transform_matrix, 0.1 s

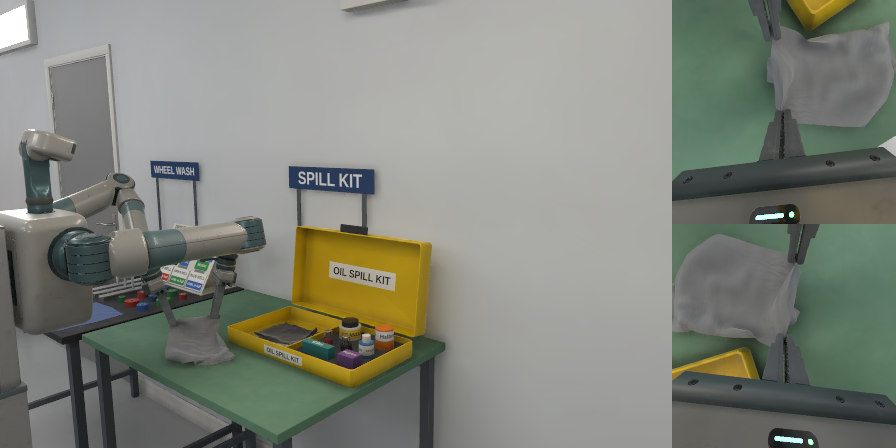R 595 16 79, -24 11 -96, 42 91 0, 4. L 466 76 78, 27 -13 -95, -42 -91 0, 3. Base. Camera -503 -1559 697, 73 66 -16, 67 -74 -1
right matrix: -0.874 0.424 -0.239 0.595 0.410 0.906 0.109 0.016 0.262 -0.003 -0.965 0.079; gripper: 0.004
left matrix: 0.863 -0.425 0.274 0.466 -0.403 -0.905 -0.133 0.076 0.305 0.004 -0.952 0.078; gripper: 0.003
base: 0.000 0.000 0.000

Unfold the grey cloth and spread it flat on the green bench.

right matrix: -0.876 0.423 -0.233 0.611 0.408 0.906 0.111 0.053 0.258 0.003 -0.966 0.054; gripper: 0.000
left matrix: 0.863 -0.422 0.276 0.482 -0.402 -0.907 -0.129 0.114 0.305 0.001 -0.952 0.053; gripper: 0.005
